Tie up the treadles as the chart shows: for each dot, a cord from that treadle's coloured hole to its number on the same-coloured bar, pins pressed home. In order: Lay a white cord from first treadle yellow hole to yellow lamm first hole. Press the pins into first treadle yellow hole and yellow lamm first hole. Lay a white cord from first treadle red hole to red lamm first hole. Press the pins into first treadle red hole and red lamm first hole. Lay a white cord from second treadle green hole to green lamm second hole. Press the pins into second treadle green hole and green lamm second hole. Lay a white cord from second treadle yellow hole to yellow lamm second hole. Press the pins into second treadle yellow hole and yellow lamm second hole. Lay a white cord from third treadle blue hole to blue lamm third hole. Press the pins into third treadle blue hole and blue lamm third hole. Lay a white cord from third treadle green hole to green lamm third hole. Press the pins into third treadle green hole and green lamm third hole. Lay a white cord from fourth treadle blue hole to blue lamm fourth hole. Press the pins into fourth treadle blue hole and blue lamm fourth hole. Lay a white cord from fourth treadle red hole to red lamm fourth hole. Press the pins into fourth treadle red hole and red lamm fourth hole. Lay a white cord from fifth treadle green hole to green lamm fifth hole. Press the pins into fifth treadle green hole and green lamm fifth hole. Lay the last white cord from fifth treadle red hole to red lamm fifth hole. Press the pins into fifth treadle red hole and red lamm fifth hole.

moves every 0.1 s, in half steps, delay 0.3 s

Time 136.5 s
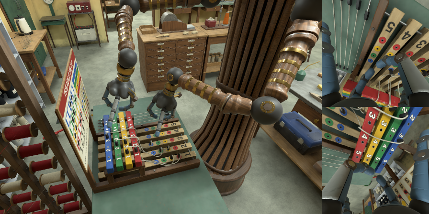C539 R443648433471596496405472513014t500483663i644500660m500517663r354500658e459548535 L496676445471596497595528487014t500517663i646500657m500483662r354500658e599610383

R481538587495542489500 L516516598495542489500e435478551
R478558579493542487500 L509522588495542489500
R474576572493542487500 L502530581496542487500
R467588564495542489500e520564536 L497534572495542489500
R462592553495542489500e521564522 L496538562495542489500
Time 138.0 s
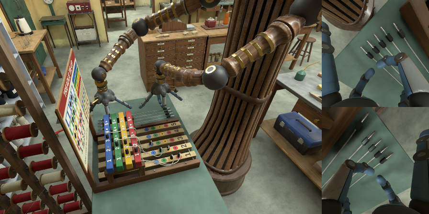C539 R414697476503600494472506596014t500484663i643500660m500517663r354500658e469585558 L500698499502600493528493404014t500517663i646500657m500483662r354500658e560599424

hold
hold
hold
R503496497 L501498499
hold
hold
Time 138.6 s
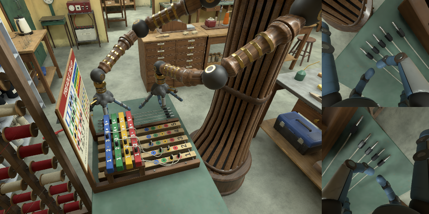C539 R412699476502600493474507596014t500484663i643500660m500517663r354500658e470586556 L500698499502600493526493404014t500517663i646500657m500483662r354500658e559599424

hold
R503506500 L504510499
R503518500 L504522499500502500500
R506532500 L504532499
R504538502 L504538502500502500500
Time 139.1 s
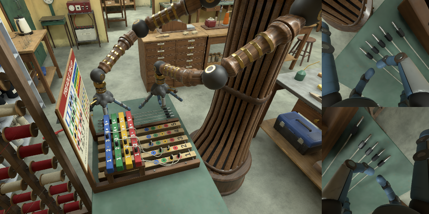C539 R412699475502600493474507596014t500484663i643500660m500517663r354500658e470586556 L500699499502600493526493404014t500517663i646500657m500483662r354500658e560599424

R504534502 L504534502500504500500
R504522502 L504524502
R504510502 L503512500
hold
Rm500500501 Lm500499502
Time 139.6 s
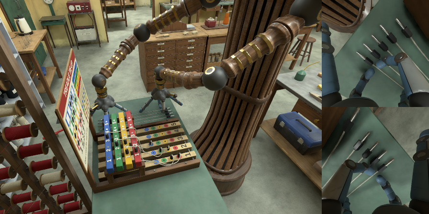C539 R412708476502600493474507596014t500484663i643500660m500517663r354500658e472591552 L500708499502600493523493403014t500517663i646500657m500483662r354500658e561602428

Rm499500501
Rt500503500i503500497m499498501 Lt500497500m500501502
Rt500505500m499496501 Lt500495500m500504501
Rt500505500m500496501 Lt500495500
Rt500505500i503500497m500496501 Lt500495500m500504501
Rt500505500m500496501 Lt500495500m500504501
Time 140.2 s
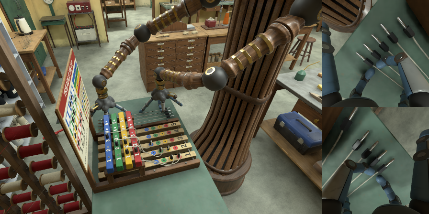C539 R412709476502600493474507596012t500484663i643500660m500516662r354500658e472592552 L500709499502600493523493403012t500516663i646500657m500484662r354500658e561603428

Rt500505500m500496501 Lt500495500m500504501
Rt500505500m500495501 Lt500495500m500504501
Rt500505500m500495501 Lt500495500m500505502
Rt500506500m500493501 Lt500498499m500504501
Rt500504496i503500497m500494495 Lt500494495i498500502m500509494r501500501
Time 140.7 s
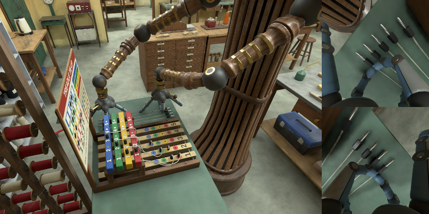C539 R412709476502600493474507596000t500492663i642500661m500509663r354500658e472592552 L500709499502600493523493403000t500508663i646500657m500491663r354500658e561603428

Rt500510491i500500499m500485488r505500504 Lt500488490i494500505m500516486r505500504
Rt500515486i496500503m500478481r507500506 Lt500484486i493500506m500521480r509500507
R503500500t500516486i494500505m500477481r508500506 L504502499i492500506m500521482r508500507
R503496500i494500504r508500506e497496491 L504498499t500485487i492500506r508500506
R503490500i496500503r508500506e494492497 L503490500i492500506r508500506e494488503
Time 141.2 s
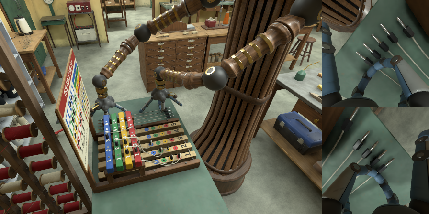C539 R412708476502600493474507596000t500493665i641500662m500508665r355500659e472592552 L500708499502600493523493403000t500508664i645500659m500492664r356500659e561603428

R506472500500498503500i496500502r508500506e494486508 L506476500500496500500i492500505r508500506
R511454503500494503500i495500503r508500505e492482521 L507464502501492501500i492500505r508500506
R522438506501488504500r508500505e489470535 L508452500501488504500i492500505r508500505
R532426508503480506500i494500504r508500505e488460542 L513446502503482506500i492500505
R538418508503474509500i494500503r508500505e489454546 L516444502504474507500i491500505
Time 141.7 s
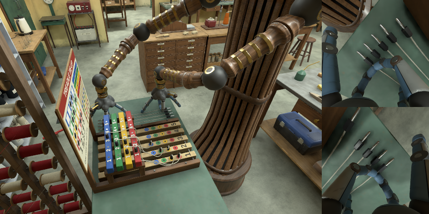C539 R412706475501600493473507596000t500493665i632500669m500508665r366500667e471590554 L500706499502600493524493403000t500507664i632500668m500492664r366500667e560601427

R544414508503472509500r509500505e490450548 L517444503503470509500r505500503
R546412511505470509500i498500501e490448542 L515444505503470509500r505500503
R545412512505470509500i496500502r505500502e491446537 L514444503503470509500i497500501
R541422511506472506500r503500501e492450530 L516448502504472507500i497500501
R537432509504476504500i497500501r503500501e492456518 L514456500504476507500i497500501
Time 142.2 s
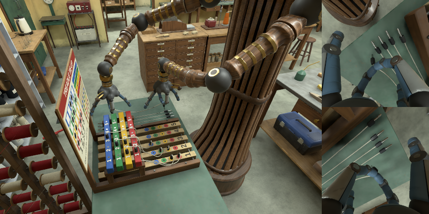C539 R421686478495600495455503589000t500493665i622500674m500507665r378500674e468578569 L503692500496600496544498410000t500507664i620500675m500492664r375500673e562600418

R527452505503484503500i498500501 L510470502501484504500
R517470503501490501500i498500501 L507482502500492503500
R507486502i497500501 L504492502500496500500
hold
hold
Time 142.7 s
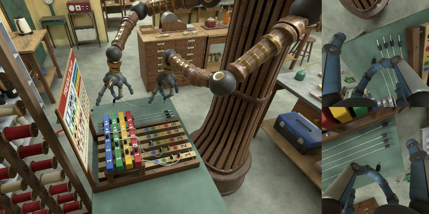C539 R430667480488599496435495576000t500493665i619500676m500507665r384500677e467564578 L506679501489599497564504423000t500507664i616500677m500492664r379500675e565600413

R504498499
hold
hold
R504498502 L504498502
hold
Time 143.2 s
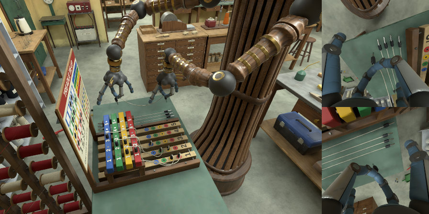C539 R431665481489599496434495575000t500493665i616500677m500507665r384500677e467564579 L506678501490599497565504424000t500507664i616500677m500492664r379500675e565600413

hold
hold
hold
L504498499
R504492496501498501500 L504496496501498501500
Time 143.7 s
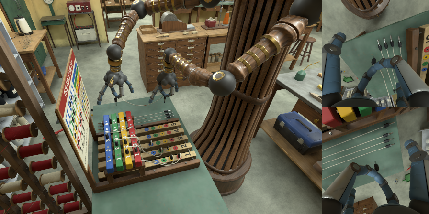C539 R431665481489599496434495575000t500493665i616500677m500507665r384500677e467564579 L506678501490599497565504424000t500507664i616500677m500492664r379500675e565600413

R506488492501496501500 L506494492500496503500
R510476479503492503500 L509488480500492503500
R514464468503488503500 L512482466503488503500
R520450454503482506500e483468461 L515476452504482504500
R524440441504478507500e480462450 L518470441504478507500
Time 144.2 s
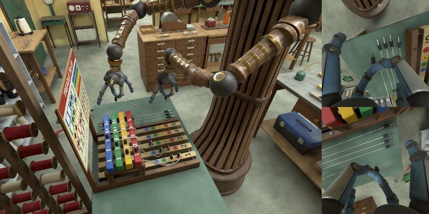C539 R431664480488599497433495574000t500493665i616500677m500507665r384500677e466563578 L506678500489599497566505425000t500507664i616500677m500492664r379500675e566600412

R524438433507474507500e480462442 L520468431504474507500
R524442427507472507500e482464434 L519470424504472507500
R523450420505472509500e484470422 L519476418504472507500
R522462416504474507500e488480420 L518482414505472509500
R522474413504474507500e491486409 L519488410505472509500
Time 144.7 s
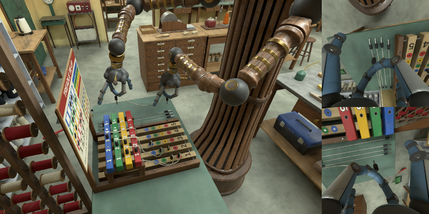C539 R436651466484599498421488560000t500493665i616500677m500507665r384500677e462554567 L510671486484599498578512439000t500507664i616500677m500492664r379500675e575602398

R521482409505472509500e495490405 L518492406504472507500
R521488406505472509500e500492404 L517496401504472507500
R521490403505472509500e505498401 L515496400504472507500
R521492406505472509500e509500403 L517498401504472507500
R521494409503474509500e512498411 L514498404504474507500
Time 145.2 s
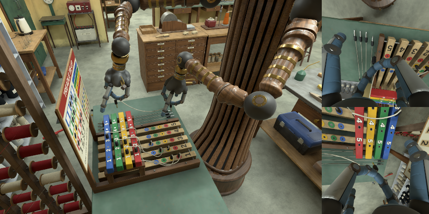C539 R441642442477597498409479536000t500493665i616500677m500507665r384500677e459547545 L514667462476597498591521463000t500507664i616500677m500492664r379500675e595606382

R518496414503474509500e516502416 L507504408504472507500e566506473
R516498421505472509500e519502421 L494506415504472507500
R513506435505472509500e519506433 L476514426504472507500
R510516449503472509500e515510449 L462524437504472507500
R504520463503474509500 L449528452504474507500
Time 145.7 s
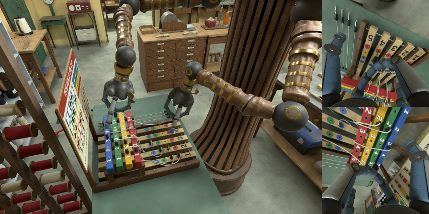C539 R445641416471596496405471510000t500493665i616500677m499507665r384500677e462546520 L517667434470595496595529490000t500507664i616500677m500492664r379500675e617608371

R501520477504476507500 L440530463503476509500
R500520486503480506500 L445526475503480509500
R502514493501486504500 L458520485501484507500
R503506497500490503500 L475512491501490504500
R503502497 L486506497e490498504
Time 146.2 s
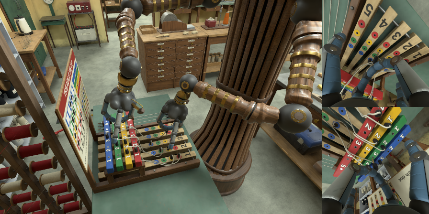C539 R447645402465594493408465484000t500493665i616500677m499507665r384500677e465547507 L505673417466594492592535516000t500507664i616500677m500492664r379500675e621612374

R503500500499498501500 Le493496498
L501498501499500501500
hold
hold
R501498501
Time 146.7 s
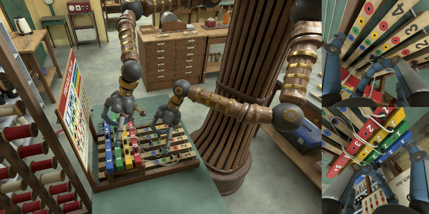C539 R447648401464593491411463476000t500493665i616500677m499507665r384500677e466548506 L498677414464593491590537524000t500507664i616500677m500492664r379500675e617614376

hold
R501498501 L500500503
R500500503
L500498503
hold
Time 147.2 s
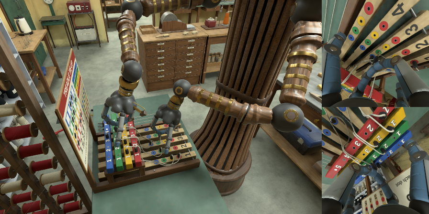C539 R446648401464593490411462476000t500493665i616500677m499507665r384500677e466549507 L498677414464593490590538524000t500507664i616500677m500492664r379500675e618614376

hold
hold
hold
hold
hold
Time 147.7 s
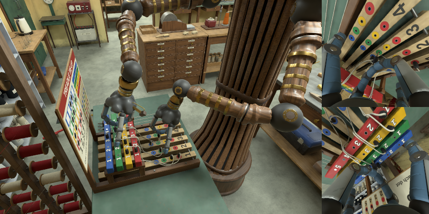C539 R446648401464593490411462476000t500493665i616500677m499507665r384500677e466549507 L497677414464593490590538524000t500507664i616500677m500492664r379500675e617614377

hold
hold
hold
hold
hold
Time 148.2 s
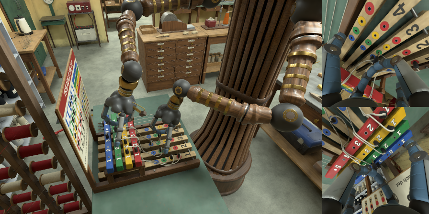C539 R446648401464593490411462476000t500493665i616500677m499507665r384500677e466549507 L497677414464593490590538524000t500507664i616500677m500492664r379500675e617614377

hold
hold
hold
hold
hold
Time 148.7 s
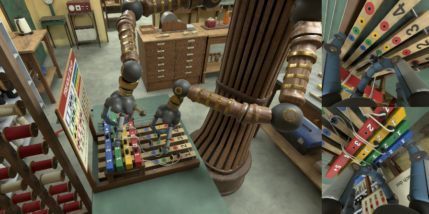C539 R446648401464593490411462476000t500493665i616500677m499507665r384500677e466549507 L497677414464593490590538524000t500507664i616500677m500492664r379500675e617614377

hold
hold
hold
hold
hold
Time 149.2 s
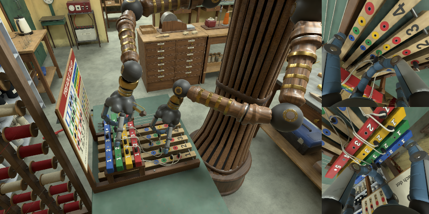C539 R446648401464593490411462476000t500493665i616500677m499507665r384500677e466549507 L497677414464593490590538524000t500507664i616500677m500492664r379500675e617614377

hold
hold
hold
hold
hold
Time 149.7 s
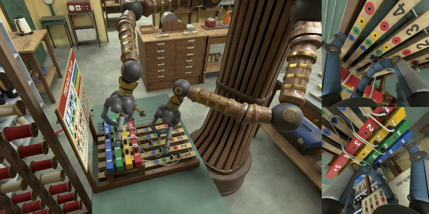C539 R446648401464593490411462476000t500493665i616500677m499507665r384500677e466549507 L497677414464593490590538524000t500507664i616500677m500492664r379500675e617614377

hold
hold
hold
hold
hold
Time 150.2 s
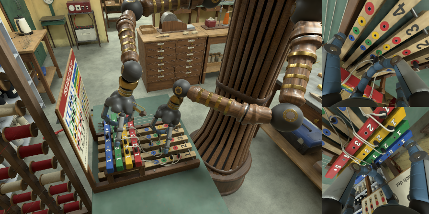C539 R446648401464593490411462476000t500493665i616500677m499507665r384500677e466549507 L497677414464593490590538524000t500507664i616500677m500492664r379500675e617614377

hold
hold
hold
hold
hold
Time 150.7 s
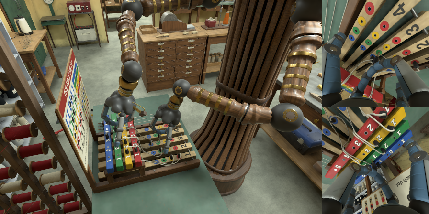C539 R446648401464593490411462476000t500493665i616500677m499507665r384500677e466549507 L497677414464593490590538524000t500507664i616500677m500492664r379500675e617614377

L503500500
R500500503 L500504500
R498504504 L497508497
R496506504 L496510496
R494508506 L496510496
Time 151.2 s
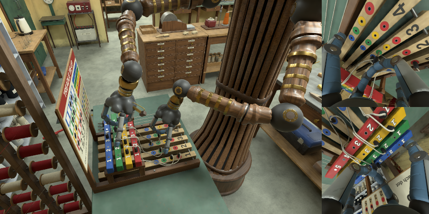C539 R446648401464593490411462476000t500493665i616500677m499507665r384500677e466549507 L497677414464593490590538524000t500507664i616500677m500492664r379500675e617614377

R493510504 L496508496
R493510504 L496508496
R494508503e505504487 L497510494
R503508500e504504490 L504508499
R511506497 L510506504
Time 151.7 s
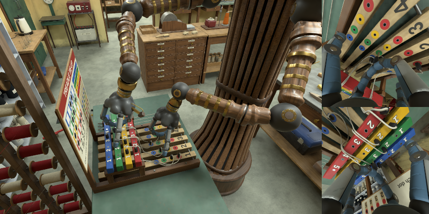C539 R444650402464593491410463476000t500493665i616500677m499507665r384500677e465550508 L496680413464593490590537524000t500507664i616500677m500492664r379500675e617615377

L510506504
R503498500
hold
hold
L501494501
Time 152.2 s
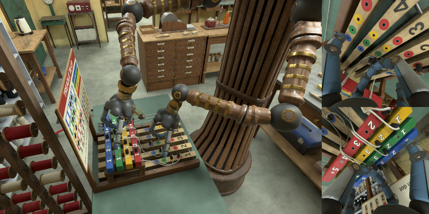C539 R445653402464593490411462476000t500493665i616500677m499507665r384500677e466551507 L496682413464593490590538524000t500507664i616500677m500492664r379500675e618615378

L501482501
L504474504
L508472509t500488490i499500501m500516487r501500500e495488491
L510480510i499500500m500515488
L508492509m500516487r501500500
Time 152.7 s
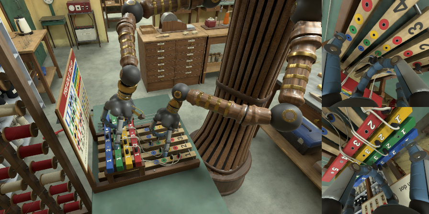C539 R444653402464593490411462476000t500493665i616500677m499507665r384500677e466551507 L496680413464593490590538524000t500507664i616500677m500493663r379500675e617615377

L507498507r502500501
Li501500500r503500501
Lt500487489m500517486
Lr502500501
Lm500518485r502500501
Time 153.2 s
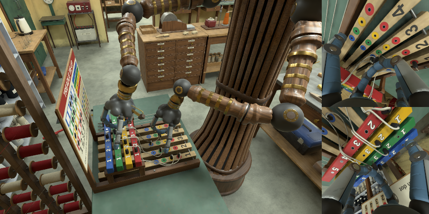C539 R444653402464593490411462476000t500493665i616500677m499507665r384500677e466551507 L498676415464593490590538524000t500507665i614500677m500493663r380500676e617614376

hold
Lr501500500
Lt500486488
Lm500519484
hold
